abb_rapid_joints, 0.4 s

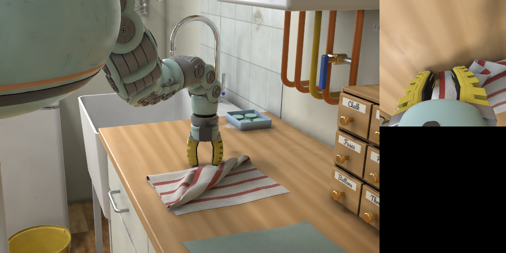R joints 39 9 -28 15 -49 -32 -39, 630 -19 17, 0 -2 -100, 44 -90 2, 34. Torso joints 758. Camera -401 -477 470, 86 42 -31, 44 -90 0
MoveAbsJ [39.0,8.7,-27.8,14.6,-49.1,-31.9,-39.0], vmax, fine, tool0;
g_MoveTo 33.9;
Set_torso [757.7];

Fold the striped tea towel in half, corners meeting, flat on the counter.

MoveAbsJ [39.3,8.7,-27.5,14.3,-48.5,-31.6,-38.5], vmax, fine, tool0;
g_MoveTo 31.5;
